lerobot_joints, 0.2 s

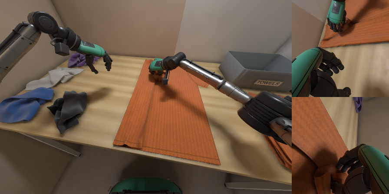R joints 81 27 -68 73 56 -43 -32, 736 -72 28, 55 -18 -81, 40 91 7, 30, tips 15 25 124, 21 69 126, 4 69 126, -13 70 122, -27 71 109. L joints 78 51 -45 96 82 -77 -26, 598 209 143, 16 9 -98, -52 85 0, 40, tips 15 -20 124, 21 -75 126, 4 -74 126, -12 -75 122, -28 -77 109. Torso joints 162. Base. Head 0 34. Camera 188 0 400, 67 0 -74, 0 -100 0
{"right_j1.pos": 80.8, "right_j2.pos": 27.5, "right_j3.pos": -68.2, "right_j4.pos": 72.8, "right_j5.pos": 56.0, "right_j6.pos": -42.5, "right_j7.pos": -31.8, "right_grip.pos": 31, "right_thumb_x.pos": 14.8, "right_thumb_y.pos": 24.5, "right_thumb_z.pos": 124.4, "right_index_x.pos": 21.0, "right_index_y.pos": 68.8, "right_index_z.pos": 125.6, "right_middle_x.pos": 4.4, "right_middle_y.pos": 69.4, "right_middle_z.pos": 125.6, "right_ring_x.pos": -12.7, "right_ring_y.pos": 70.4, "right_ring_z.pos": 121.6, "right_little_x.pos": -27.2, "right_little_y.pos": 71.0, "right_little_z.pos": 109.1, "left_j1.pos": 77.7, "left_j2.pos": 51.5, "left_j3.pos": -44.7, "left_j4.pos": 96.3, "left_j5.pos": 81.8, "left_j6.pos": -77.5, "left_j7.pos": -26.1, "left_grip.pos": 41, "left_thumb_x.pos": 14.6, "left_thumb_y.pos": -19.6, "left_thumb_z.pos": 124.4, "left_index_x.pos": 20.5, "left_index_y.pos": -74.5, "left_index_z.pos": 125.7, "left_middle_x.pos": 4.3, "left_middle_y.pos": -74.1, "left_middle_z.pos": 125.8, "left_ring_x.pos": -12.3, "left_ring_y.pos": -74.9, "left_ring_z.pos": 121.8, "left_little_x.pos": -27.6, "left_little_y.pos": -76.9, "left_little_z.pos": 109.1, "t1.pos": 162.1, "forward.pos": 0.0, "left.pos": 0.0, "turn_left.pos": 0.0, "pan.pos": -0.1, "tilt.pos": 34.5}

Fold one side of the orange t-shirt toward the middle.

{"right_j1.pos": 80.9, "right_j2.pos": 27.5, "right_j3.pos": -68.2, "right_j4.pos": 72.8, "right_j5.pos": 56.1, "right_j6.pos": -42.5, "right_j7.pos": -31.8, "right_grip.pos": 22, "right_thumb_x.pos": 14.8, "right_thumb_y.pos": 28.3, "right_thumb_z.pos": 124.4, "right_index_x.pos": 21.0, "right_index_y.pos": 62.9, "right_index_z.pos": 125.6, "right_middle_x.pos": 4.4, "right_middle_y.pos": 63.5, "right_middle_z.pos": 125.6, "right_ring_x.pos": -12.7, "right_ring_y.pos": 65.5, "right_ring_z.pos": 121.7, "right_little_x.pos": -27.3, "right_little_y.pos": 66.2, "right_little_z.pos": 109.1, "left_j1.pos": 77.7, "left_j2.pos": 51.5, "left_j3.pos": -44.7, "left_j4.pos": 96.3, "left_j5.pos": 81.8, "left_j6.pos": -77.5, "left_j7.pos": -26.1, "left_grip.pos": 41, "left_thumb_x.pos": 14.7, "left_thumb_y.pos": -19.3, "left_thumb_z.pos": 124.4, "left_index_x.pos": 20.5, "left_index_y.pos": -74.7, "left_index_z.pos": 125.8, "left_middle_x.pos": 4.3, "left_middle_y.pos": -74.0, "left_middle_z.pos": 125.9, "left_ring_x.pos": -12.3, "left_ring_y.pos": -75.0, "left_ring_z.pos": 121.7, "left_little_x.pos": -27.6, "left_little_y.pos": -77.1, "left_little_z.pos": 109.1, "t1.pos": 162.1, "forward.pos": 0.0, "left.pos": 0.1, "turn_left.pos": 0.0, "pan.pos": -0.1, "tilt.pos": 34.5}
